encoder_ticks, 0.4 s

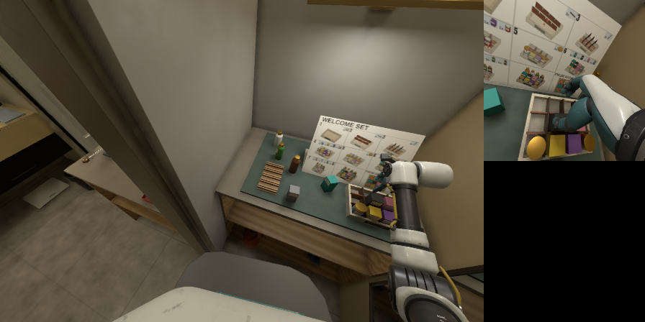R joints 25 32 83 20 -75 29, 544 -470 148, 2 14 -99, 86 -51 -5, 57, tips 15 11 124, 24 82 125, 7 83 125, -10 40 66, -21 39 60. Torso joints 437. Base. Camera 70 10 718, 65 13 -75, 20 -98 0
2331,2409,2988,2280,1195,2381,57,15,11,124,24,82,125,7,83,125,-10,40,66,-21,39,60,437,0,0,2048

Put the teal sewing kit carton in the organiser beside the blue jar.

2408,2183,2918,1904,1092,2620,57,15,11,125,24,83,125,7,83,125,-10,40,66,-21,39,60,437,0,0,2048
